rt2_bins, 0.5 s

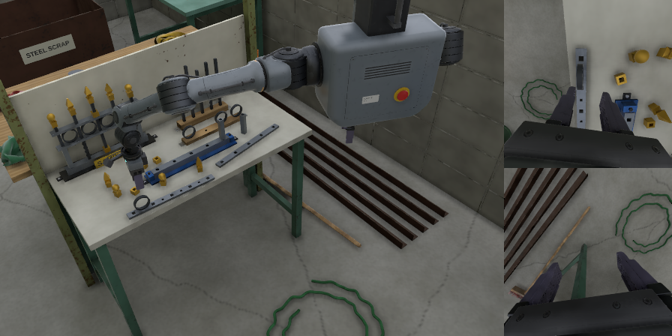R 382 -107 13, 0 0 -100, -98 17 0, 94. L 163 780 129, -1 5 -100, 97 23 1, 42. Base. Camera -1138 561 1260, 74 -12 -66, -20 -98 -5

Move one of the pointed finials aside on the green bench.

0 128 128 128 128 128 128 0 212 111 161 147 132 55 140 128 128 128
